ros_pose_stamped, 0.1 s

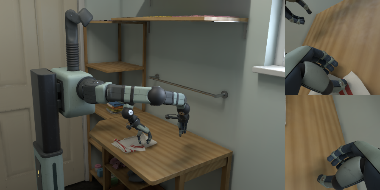R 570 -291 114, -1 -1 -100, 72 69 -2, 32, tips 13 17 104, 18 62 105, 3 62 105, -11 62 102. L 401 -166 52, 0 1 -100, -88 48 1, 30, tips 13 -18 104, 18 -61 106, 3 -60 105, -11 -61 102. Base. Camera -467 -1392 726, 55 80 -25, 82 -57 1
right_pose: {position: {x: 0.5699, y: -0.2912, z: 0.1139}, orientation: {x: -0.394, y: -0.919, z: 0.007, w: 0.004}}
right_gripper: {position: 0.0319}
right_thumb: {thumb_x: 0.0129, thumb_y: 0.0172, thumb_z: 0.1045}
right_index: {index_x: 0.0176, index_y: 0.0615, index_z: 0.1052}
right_middle: {middle_x: 0.0031, middle_y: 0.0618, middle_z: 0.1050}
right_ring: {ring_x: -0.0106, ring_y: 0.0623, ring_z: 0.1023}
left_pose: {position: {x: 0.4006, y: -0.1657, z: 0.0523}, orientation: {x: -0.511, y: 0.860, z: 0.005, w: 0.004}}
left_gripper: {position: 0.0300}
left_thumb: {thumb_x: 0.0129, thumb_y: -0.0182, thumb_z: 0.1043}
left_index: {index_x: 0.0179, index_y: -0.0611, index_z: 0.1055}
left_middle: {middle_x: 0.0034, middle_y: -0.0604, middle_z: 0.1051}
left_ring: {ring_x: -0.0107, ring_y: -0.0613, ring_z: 0.1020}
base: {forward: 0.0000, left: 0.0000, turn_left: 0.000}

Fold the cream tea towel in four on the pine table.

right_pose: {position: {x: 0.5719, y: -0.2911, z: 0.1140}, orientation: {x: -0.405, y: -0.914, z: 0.013, w: 0.003}}
right_gripper: {position: 0.0315}
right_thumb: {thumb_x: 0.0127, thumb_y: 0.0172, thumb_z: 0.1045}
right_index: {index_x: 0.0176, index_y: 0.0621, index_z: 0.1052}
right_ring: {ring_x: -0.0106, ring_y: 0.0627, ring_z: 0.1023}
left_pose: {position: {x: 0.3989, y: -0.1700, z: 0.0470}, orientation: {x: -0.514, y: 0.858, z: 0.006, w: 0.003}}
left_gripper: {position: 0.0292}
left_thumb: {thumb_x: 0.0131, thumb_y: -0.0184, thumb_z: 0.1043}
left_index: {index_x: 0.0178, index_y: -0.0611, index_z: 0.1055}
left_middle: {middle_x: 0.0034, middle_y: -0.0608, middle_z: 0.1051}
left_ring: {ring_x: -0.0107, ring_y: -0.0620, ring_z: 0.1020}
base: {forward: 0.0001, left: 0.0001, turn_left: 0.000}
